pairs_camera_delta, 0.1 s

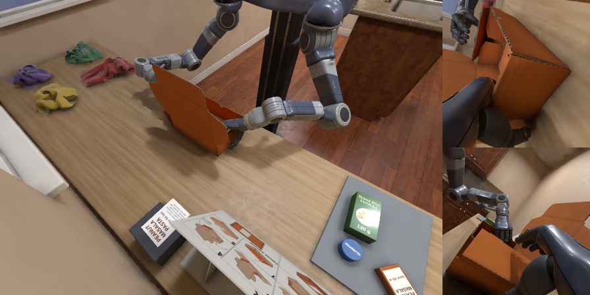R -182 -219 872, 55 80 25, 50 -7 -86, 93, tips 15 -7 124, 21 101 126, 4 101 125, -13 102 122, -27 97 106. L 22 -16 794, -34 81 47, 76 54 -37, 25, tips 17 -24 125, 21 -65 125, 4 -65 125, -12 -65 122, -27 -67 110. Base. Camera 638, -2 -61 -79

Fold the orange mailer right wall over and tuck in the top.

R: position x=+3 y=-5 z=+0 rotation rx=-0.1 ry=-0.1 rz=+0.2 grip=-1 thumb thumb_x=+0 thumb_y=+0 thumb_z=+0 middle middle_x=+0 middle_y=+0 middle_z=+0 ring ring_x=+0 ring_y=+0 ring_z=+0 little little_x=-1 little_y=+3 little_z=-2 | L: position x=+3 y=-5 z=-1 rotation rx=+0.0 ry=-0.2 rz=+0.1 grip=-3 thumb thumb_x=-2 thumb_y=-4 thumb_z=-1 index index_x=+0 index_y=+0 index_z=+0 middle middle_x=+0 middle_y=+0 middle_z=+0 little little_x=+0 little_y=+0 little_z=+0
